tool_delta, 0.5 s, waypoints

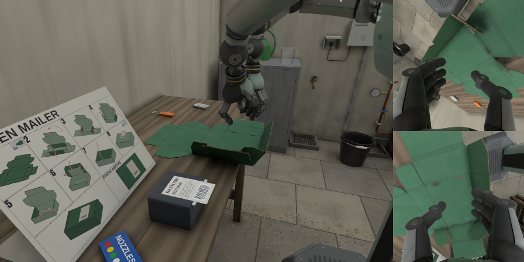R 209 339 902, 2 100 -9, 86 -6 -51, 50, tips 0 -34 145, 23 33 147, 0 34 147, -23 33 147. L 137 299 741, 18 92 36, -91 29 -29, 49, tips 0 34 145, 23 -33 147, 0 -32 146, -23 -33 146. Base. Camera 460, -1 43 90, 100 1 0

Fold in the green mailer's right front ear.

R535537501478478557500t500500499i500500500m500500500r500500500 L483504550486528552501t500500500i500500500m500500500r500500500 B500500500
